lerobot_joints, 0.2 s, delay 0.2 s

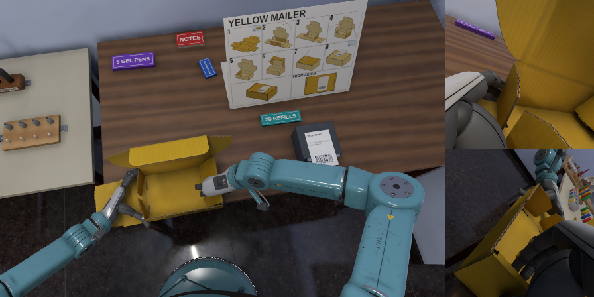R joints 67 46 -97 104 -103 32 141, 407 -108 832, 17 1 -98, 0 100 1, 29, tips 16 25 124, 21 68 124, 4 70 124. L joints 34 44 -81 83 43 19 79, 424 90 799, -1 -93 -37, -100 1 1, 96, tips 15 36 106, 21 -129 107, 5 -130 108. Torso joints 349. Base. Camera 209 -88 1736, 33 -7 -94, -17 -99 1
{"right_j1.pos": 67.1, "right_j2.pos": 45.6, "right_j3.pos": -97.0, "right_j4.pos": 104.1, "right_j5.pos": -102.6, "right_j6.pos": 32.2, "right_j7.pos": 141.4, "right_grip.pos": 30, "right_thumb_x.pos": 15.5, "right_thumb_y.pos": 25.0, "right_thumb_z.pos": 123.7, "right_index_x.pos": 21.2, "right_index_y.pos": 68.2, "right_index_z.pos": 124.1, "right_middle_x.pos": 4.0, "right_middle_y.pos": 69.8, "right_middle_z.pos": 124.3, "left_j1.pos": 34.1, "left_j2.pos": 43.5, "left_j3.pos": -80.8, "left_j4.pos": 82.6, "left_j5.pos": 42.7, "left_j6.pos": 18.9, "left_j7.pos": 79.4, "left_grip.pos": 100, "left_thumb_x.pos": 14.8, "left_thumb_y.pos": 36.2, "left_thumb_z.pos": 106.5, "left_index_x.pos": 21.3, "left_index_y.pos": -129.0, "left_index_z.pos": 107.2, "left_middle_x.pos": 4.5, "left_middle_y.pos": -130.3, "left_middle_z.pos": 107.9, "t1.pos": 349.0, "forward.pos": 0.0, "left.pos": 0.0, "turn_left.pos": 0.0}

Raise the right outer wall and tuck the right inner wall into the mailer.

{"right_j1.pos": 67.5, "right_j2.pos": 45.0, "right_j3.pos": -97.4, "right_j4.pos": 104.5, "right_j5.pos": -106.1, "right_j6.pos": 34.2, "right_j7.pos": 144.8, "right_grip.pos": 25, "right_thumb_x.pos": 15.5, "right_thumb_y.pos": 28.1, "right_thumb_z.pos": 123.6, "right_index_x.pos": 21.2, "right_index_y.pos": 66.2, "right_index_z.pos": 125.1, "right_middle_x.pos": 4.0, "right_middle_y.pos": 68.4, "right_middle_z.pos": 125.3, "left_j1.pos": 34.2, "left_j2.pos": 43.4, "left_j3.pos": -80.8, "left_j4.pos": 82.6, "left_j5.pos": 42.6, "left_j6.pos": 18.8, "left_j7.pos": 79.3, "left_grip.pos": 100, "left_thumb_x.pos": 14.6, "left_thumb_y.pos": 35.2, "left_thumb_z.pos": 107.3, "left_index_x.pos": 21.7, "left_index_y.pos": -126.6, "left_index_z.pos": 108.9, "left_middle_x.pos": 4.5, "left_middle_y.pos": -130.3, "left_middle_z.pos": 107.8, "t1.pos": 348.9, "forward.pos": 0.0, "left.pos": 0.0, "turn_left.pos": 0.0}
